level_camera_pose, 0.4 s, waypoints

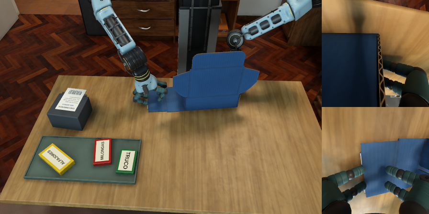R -47 801 797, 26 97 2, 96 -26 7, 36, tips 19 -26 110, 19 26 111, -19 26 111, -19 -26 110. L 272 795 819, 2 90 -43, 100 1 7, 7, tips 19 12 108, 19 -11 108, -19 -12 107, -19 11 107. Base. Camera 802, -2 73 69, 100 2 0
R488700449526597502596474507036t500500500i500500500m500500500r500500500 L568699455502590457600501507007t500500500i500500500m500500500r500500500 B500500500

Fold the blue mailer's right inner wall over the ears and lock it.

R490699449536593503593464507037t500499500i500501499m500500499 L568701454504589455600500508005t500499500i500501499m500501499r500498499
